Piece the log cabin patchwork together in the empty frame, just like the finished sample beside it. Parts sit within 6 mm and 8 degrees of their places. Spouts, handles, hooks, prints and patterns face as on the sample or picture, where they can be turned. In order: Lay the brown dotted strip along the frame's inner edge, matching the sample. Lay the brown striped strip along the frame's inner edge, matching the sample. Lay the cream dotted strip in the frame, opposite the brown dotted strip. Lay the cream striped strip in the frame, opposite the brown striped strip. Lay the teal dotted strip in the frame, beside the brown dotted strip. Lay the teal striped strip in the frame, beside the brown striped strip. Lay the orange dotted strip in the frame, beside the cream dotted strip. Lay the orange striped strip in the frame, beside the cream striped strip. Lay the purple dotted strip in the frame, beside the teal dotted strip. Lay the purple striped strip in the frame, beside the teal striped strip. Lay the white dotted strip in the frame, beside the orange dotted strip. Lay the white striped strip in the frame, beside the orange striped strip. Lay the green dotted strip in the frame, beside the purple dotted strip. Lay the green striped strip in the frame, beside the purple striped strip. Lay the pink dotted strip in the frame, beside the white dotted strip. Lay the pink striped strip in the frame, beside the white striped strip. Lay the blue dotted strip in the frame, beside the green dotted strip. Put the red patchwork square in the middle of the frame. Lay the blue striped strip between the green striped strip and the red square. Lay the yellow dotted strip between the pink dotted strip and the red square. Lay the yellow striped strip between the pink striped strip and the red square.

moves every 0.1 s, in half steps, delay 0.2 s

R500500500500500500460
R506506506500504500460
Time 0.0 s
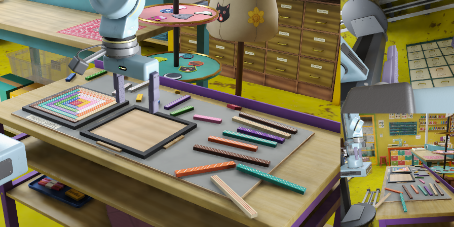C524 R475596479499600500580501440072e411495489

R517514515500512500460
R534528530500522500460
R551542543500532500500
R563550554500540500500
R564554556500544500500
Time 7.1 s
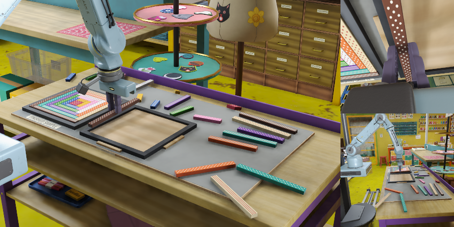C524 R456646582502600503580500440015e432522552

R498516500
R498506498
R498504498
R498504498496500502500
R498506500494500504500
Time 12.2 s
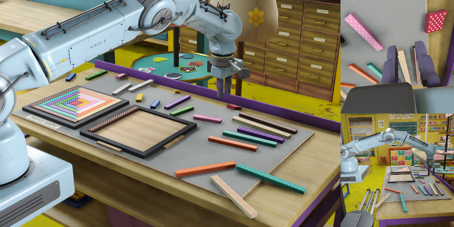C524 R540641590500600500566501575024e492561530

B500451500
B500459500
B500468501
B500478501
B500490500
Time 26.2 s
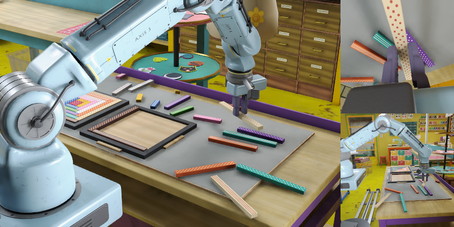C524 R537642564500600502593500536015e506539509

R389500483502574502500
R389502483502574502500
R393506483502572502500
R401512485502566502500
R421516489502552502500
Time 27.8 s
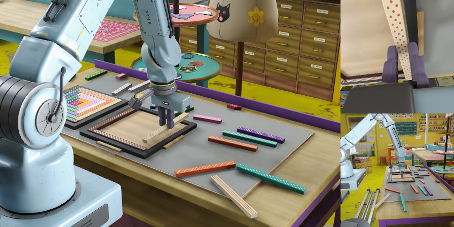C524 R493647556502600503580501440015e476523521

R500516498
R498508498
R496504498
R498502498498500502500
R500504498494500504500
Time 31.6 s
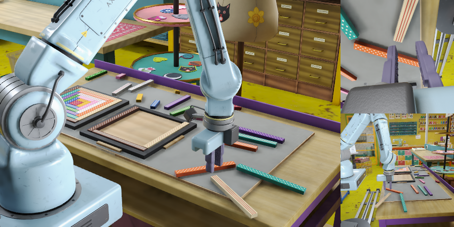C524 R526645497499600500430499428025e497518493

R527512450500542500500
R518508467500526500500
R509504485500512500500
hold
hold
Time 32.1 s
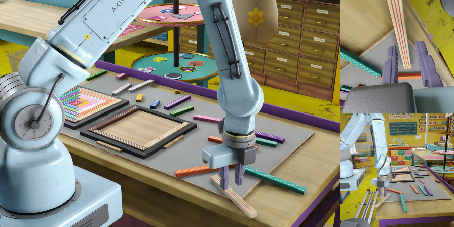C524 R533647485499600500410499456025e503521488

hold
hold
hold
R498500502
hold
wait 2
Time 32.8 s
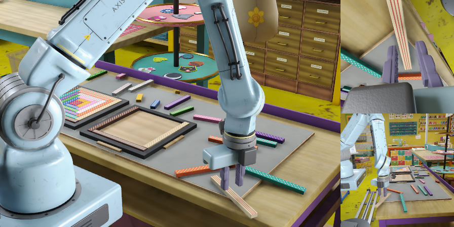C524 R533647485499600500410499456025e503521489

R500506502
R502514502
R502522504
R502526504
R500520502
R500512500
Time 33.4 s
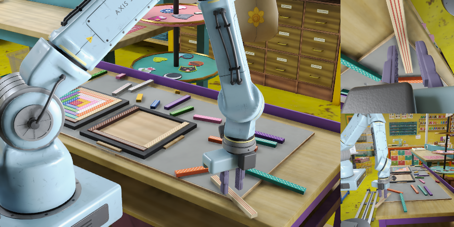C524 R533652486499600500410499456025e506524489

R500504500
hold
hold
R500500500502500500475
hold
hold
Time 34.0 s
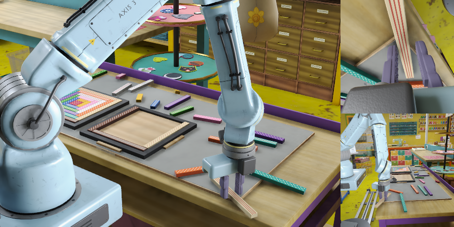C524 R533653486499600500410499456025e507525488

hold
hold
hold
R500492500
R500476500
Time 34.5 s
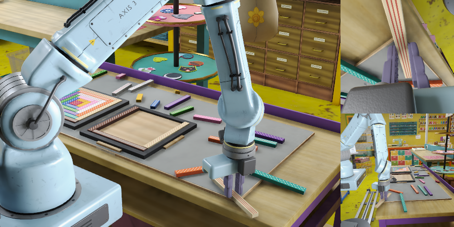C524 R533653486499600501410499456015e507525488

R498466506
R493466518498498500500
R483468539498494500500
R472468564500492498500
R465474582500490498500
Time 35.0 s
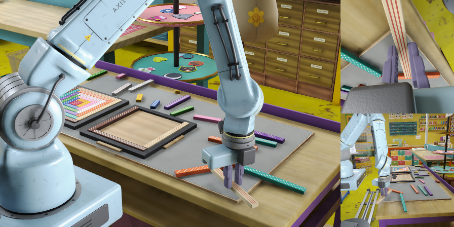C524 R532646489499600500411499455015e499519492

R462488594498488500500
R461498600498486498500
R457500599498486498500
R457500599500486498500
R459500602500486500500
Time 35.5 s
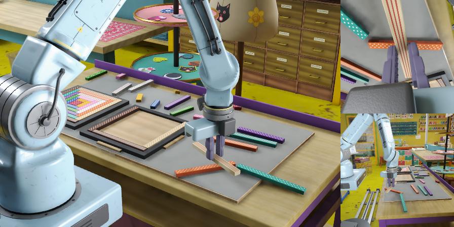C524 R522642512501600499416500446015e484518509

R459500600498486500500
R457500601498486498500
R457500599500488498500
R459500600500488498500
R459500602498486500500e453522543
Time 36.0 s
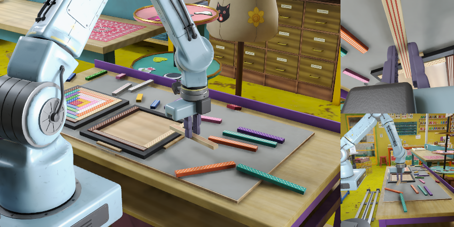C524 R510642540502600497424500435015e468522525

R457500599498486500500
R457500599500486498500
R457500597500486498500
R462504594498488500500
R464512586498488500500
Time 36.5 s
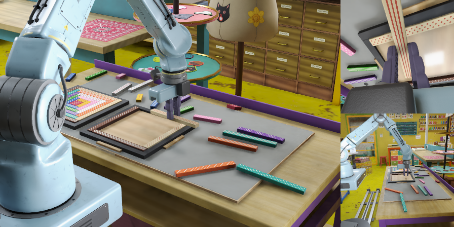C524 R498642567504600497433500426015e455529536

R471516570500490498500
R479514549500494498500
R488508527500496500500
hold
hold
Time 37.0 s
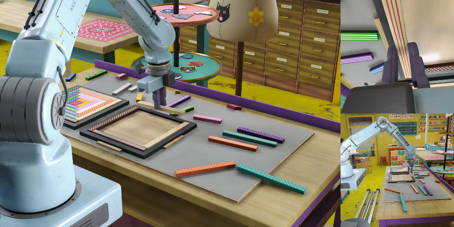C524 R491645586505600495439499420015e449538543

R500500500
hold
R500500498
R500502494
R500508494
R500520496
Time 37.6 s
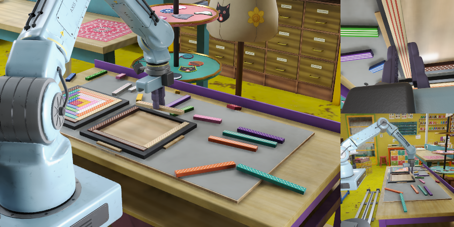C524 R490645586505600496440499420015e449538543

R500524500
R500518500
R500510502500502500500
R498506502
R498504502502500504500
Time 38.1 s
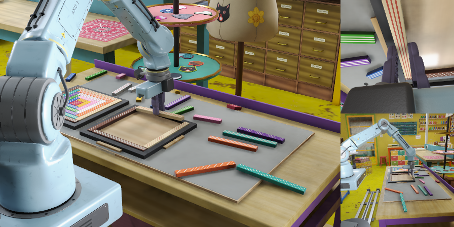C524 R490650586505600496440499420015e450541545

R500504502504500506500
R500506500506500506500
R500506500506500506500
R502504500504500504500
R504502502
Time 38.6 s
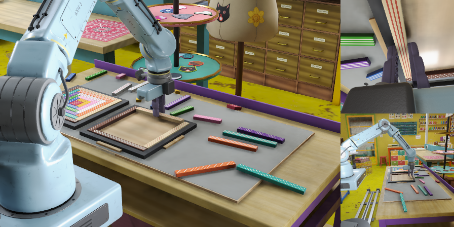C524 R490651586501600499439499420015e454541544

hold
hold
R502500500500500500510
hold
R502500502
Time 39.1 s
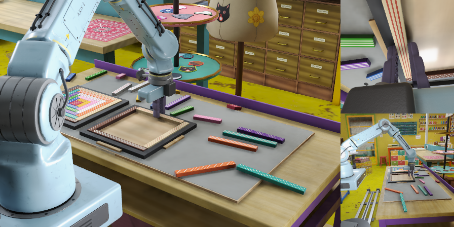C524 R490652586499600499440499420015e455541544

hold
hold
hold
R500484500
R502470498
R509472487
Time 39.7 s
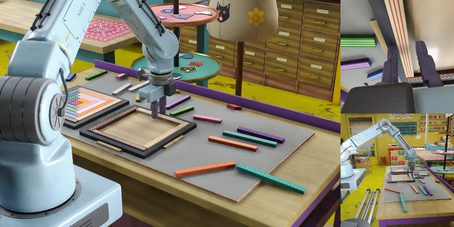C524 R491652587499600499440499420025e455541543

R520482473
R539486452500498502500
R553488433502498502500
R561492424502498502500
R563496420
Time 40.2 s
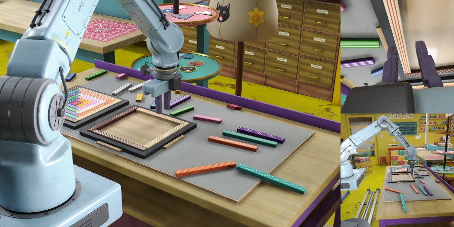C524 R497645579498600500440499420025e461534538

R564500418500498502500
R564500416502498502500
R564502416502498502500
R564500418502498502500
R563500420
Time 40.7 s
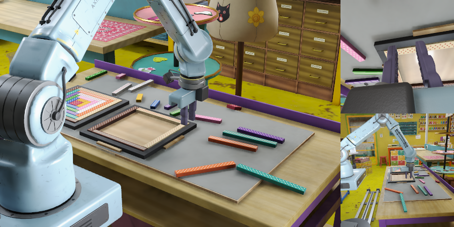C524 R514645557497600502442499419025e477528526

R564500418500498502500
R563500420500496502500
R564500416
R564500418502498500500
R561500420502498502500
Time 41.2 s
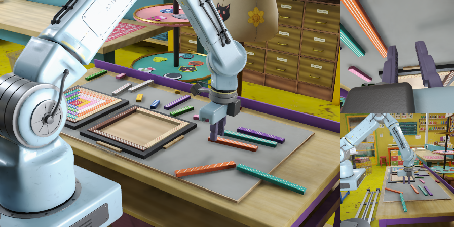C524 R532645534495600502444499417025e493527512

R564502418502498502500
R561504422
R557508428500498500500
R548512435500498502500
R535512452
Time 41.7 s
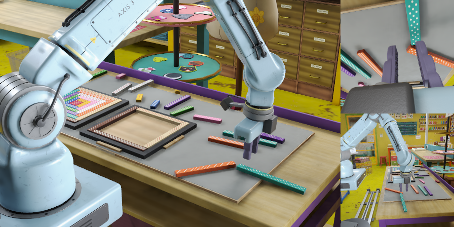C524 R549645512493600504445500416025e506529498

R524510472500498500500
R511506489
R502502496
hold
hold
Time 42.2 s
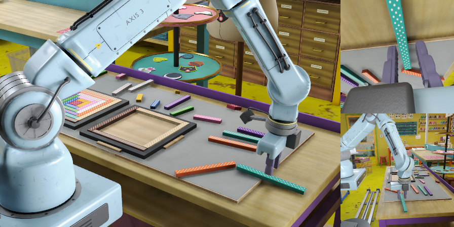C524 R557648503493600504447500415025e511532493

R500506502
R500514504502500500500
R500522506
R500526506
R498520504
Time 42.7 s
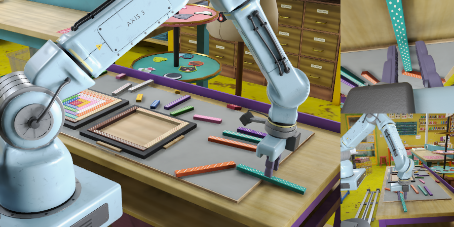C524 R556651504492600505447500415025e512534494

R498512500
hold
hold
hold
R500500500500500500475
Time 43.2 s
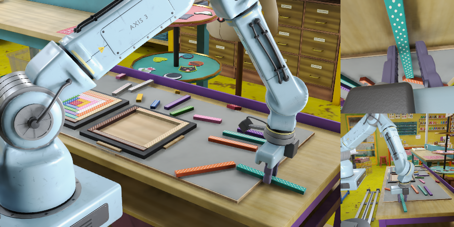C524 R556654504493600505447500415025e513536494

hold
hold
hold
hold
hold
R500496500
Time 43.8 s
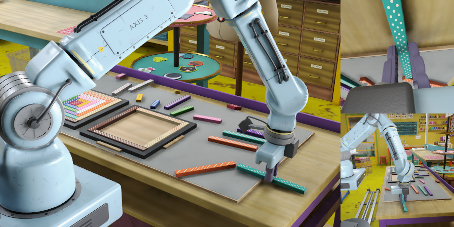C524 R556654504492600505447500415015e513536494

R500482500
R498466502
R489464509500496500500
R479468519500490500500
R458468535500482500500
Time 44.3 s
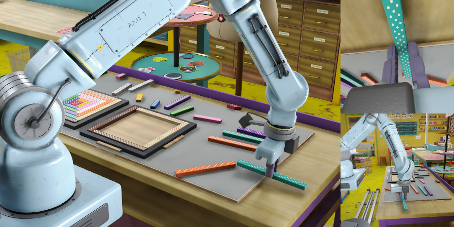C524 R556649505493600505447500415015e510532494

R437468550500472498500
R422480561500466498500
R418496565500464498500
R415502567500462498500
R413500568500462498500
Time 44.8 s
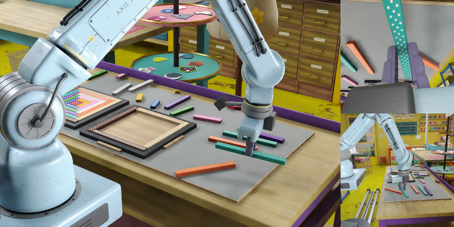C524 R540642517493600504468501405015e499523500

R413500568500462498500
R413498568500462498500
R413498568500462500500
R415500567500462500500
R413500568500462500500
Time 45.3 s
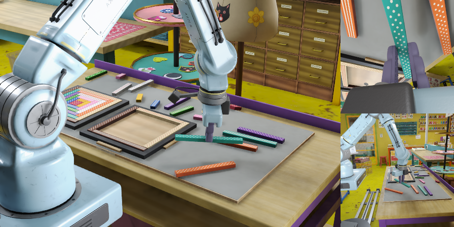C524 R516642535494600501505502400015e486520511

R413500568500462498500
R415500569500462498500
R413500568500462500500
R413500566500462500500
R413500568500462500500e454508531
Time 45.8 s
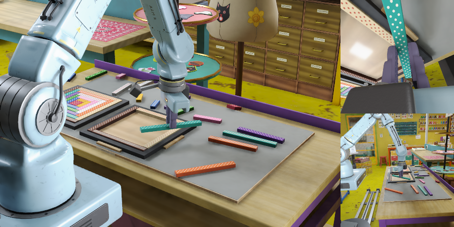C524 R492642554495600499540501408015e471520522

R415502567500464500500
R418504565500464500500
R422510561500466500500
R430516556500470500500
R449516541500478500500
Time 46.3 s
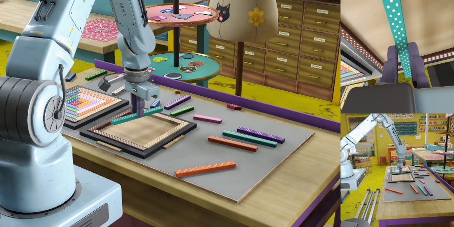C524 R469643572496600497570501428015e458524531

R466512526500486500500
R485506511500492500500
hold
hold
hold
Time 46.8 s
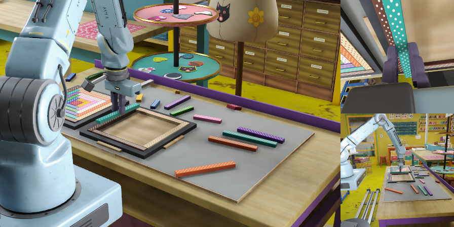C524 R459646579496600496580501440015e453528535

R500500500
hold
R500498496
R501496492498502500500
R500508494
R500522498498500500500
R502520500
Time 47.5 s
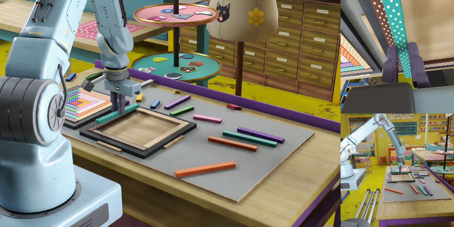C524 R459646578496600496579500439015e453528535

R502512502
hold
R502502504502500500500
R502502502504500498500
R500506502506500494500
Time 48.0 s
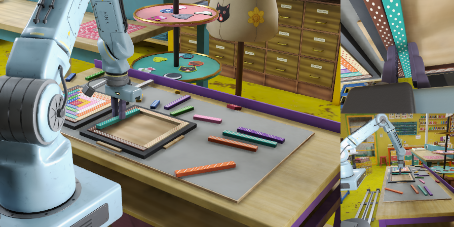C524 R459650579496600495580500439015e454530537

R500506500506500494500
R498504500504500496500
R498502500
R496502502
hold
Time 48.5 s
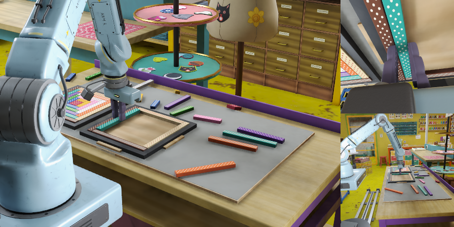C524 R459651579500600500580500439015e452530537

hold
R498500500500500500510
R498500502
hold
hold
hold
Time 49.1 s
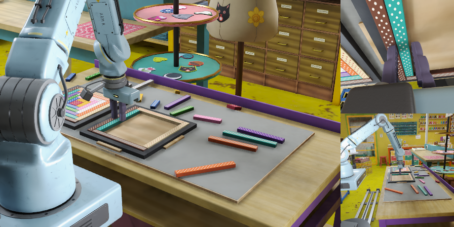C524 R459651579500600499580500439025e451530537

hold
R500484500
R502470498
R514474495502506500500
R533486490500516500500
R561490482500528500500
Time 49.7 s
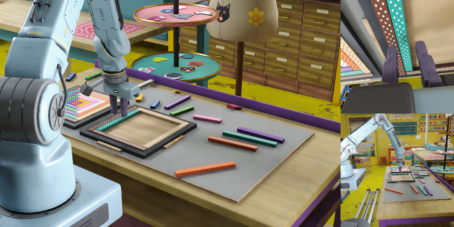C524 R460646579500600500578500438025e452527535

R584490475500538500500
R598494472500542500500
R598498472500544500500
R600500471500544500500
R600500471500544500500
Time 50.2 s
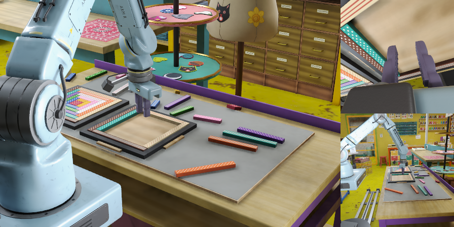C524 R482645573500600500553500415025e463526531

R600500471500546500500
R598500470500544500500
R600500471500544500500
R600500473500544500500
R600500473500546500500
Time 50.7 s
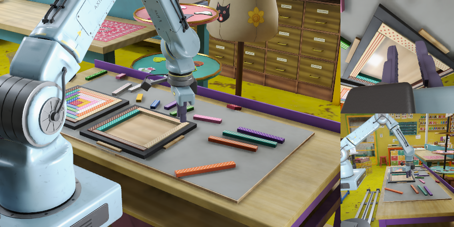C524 R510645565500600500512500401025e476529527

R598500470500544500500
R598502470500544500500
R596504472500544500500
R590508474498540500500
R578510477500534500500
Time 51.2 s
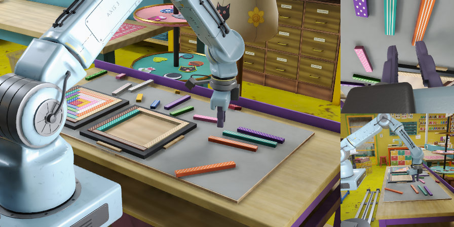C524 R537645557499600500469499405025e489537525

R559510484500526498500
R539508489500516498500
R516506497500508500500
hold
R500500500
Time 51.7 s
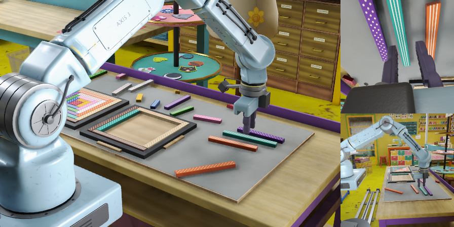C524 R551647553499600499450499413025e496544524

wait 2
R500506502
R500514504
R500524504
R500526504502500500500
R500520502
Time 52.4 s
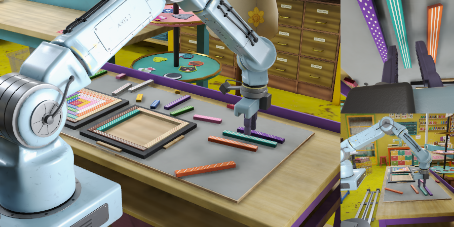C524 R551649554499600499450499414025e496546525

R500512500
R498506500
hold
hold
hold
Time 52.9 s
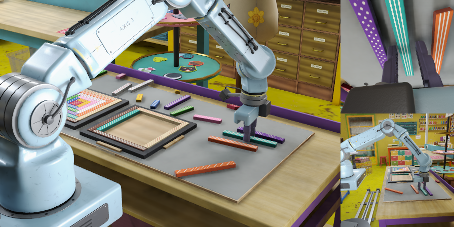C524 R551654554499600500450500414025e497548525

R500500500500500500475
hold
hold
hold
hold
hold
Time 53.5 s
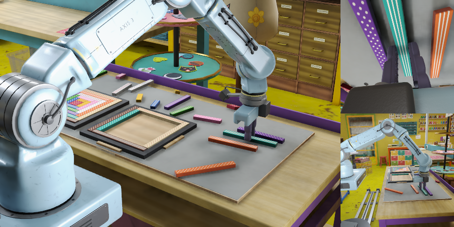C524 R551653554499600500450500414016e497548525

R500490500
R500476500
R494466500
R482468501
R460468501498502500500
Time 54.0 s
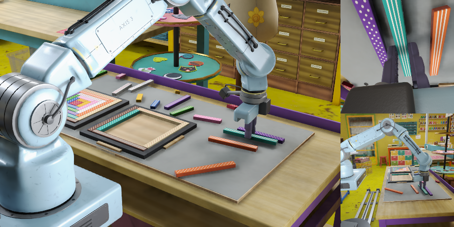C524 R551650554499600500450500414015e496545525

R434468500498504500500
R414474500500504498500
R402488498498504498500
R396498499498504500500
R394500499498504500500
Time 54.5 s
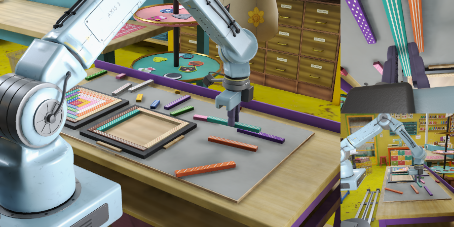C524 R534642554501600500447500415015e482532526

R394500499498504500500
R394500501500504498500
R394500501500504498500
R394500499498506500500
R394502499498506500500
